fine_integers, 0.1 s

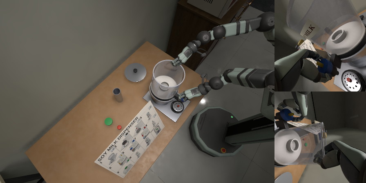R 667 63 323, 52 21 -83, 5 96 27, 0, tips 13 31 104, 18 40 104, 4 42 103, -11 47 101. L 531 180 205, 15 14 -98, -74 -64 -20, 45, tips 13 -7 105, 20 -65 106, 5 -66 106, -8 -34 56. Base. Camera 621 590 1030, 21 -35 -91, -89 -46 -3
66671,6340,32335,1618,25777,3443,0,1281,3073,10372,1766,3968,10425,365,4205,10300,-1071,4748,10078,53106,18013,20536,-26851,12178,-1162,4529,1283,-740,10463,2014,-6484,10572,548,-6573,10571,-832,-3389,5560,0,0,0

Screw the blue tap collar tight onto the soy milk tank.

66693,6376,32363,1697,25749,3502,0,2169,6679,8170,1553,2448,9529,469,2812,9318,-968,3937,9673,53041,18015,20469,-24601,16653,-1666,2765,1332,-2244,10263,1913,-5742,10421,548,-5708,10316,-832,-3389,5360,2,0,0
